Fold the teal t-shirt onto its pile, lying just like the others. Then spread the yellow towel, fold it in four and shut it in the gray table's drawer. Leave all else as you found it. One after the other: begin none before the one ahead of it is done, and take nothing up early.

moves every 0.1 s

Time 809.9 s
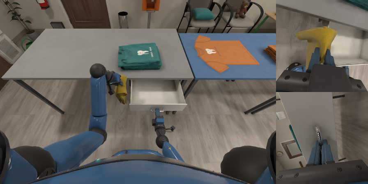C556 R535689338501524597500597476008e569648214 L471650367531588535595469494017e448646283 E500556

L505503501499499503500
L507506501498499504500
L509508501498499505500
L510509502499499506500
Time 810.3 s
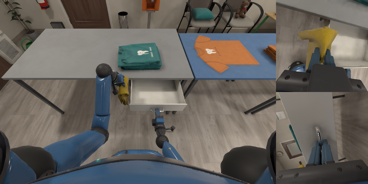C556 R535689338501524597500597476008e569648214 L475653368525591533597475496017e450646284 E500556

L512510502498500506500
L512510502498499507500
L512510502498499507500
L513510501497499506500
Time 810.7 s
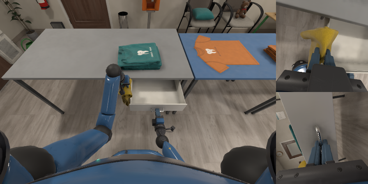C556 R535689338501524597500597476008e569648214 L481658369515594530599485497016e454645285 E500556

L513509501497499505500
L514509501497500504500
L514508501497500504500
L514508500496500504500
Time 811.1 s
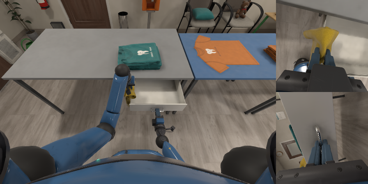C556 R535689338501524597500597476008e569648214 L487662369509596525600491498016e459643287 E500556

L514508500496500504500
L514508501496500504500
L514508501496499504500
L513509500
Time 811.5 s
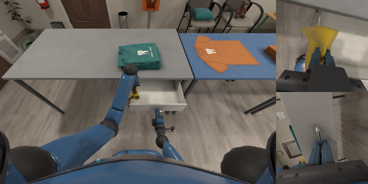C556 R535689338501524597500597476008e569648214 L493667370503598519600497499016e463641290 E500556

L512511500498500501500
L512512500498500501500
L512513501499500501500
L512513500499500501500
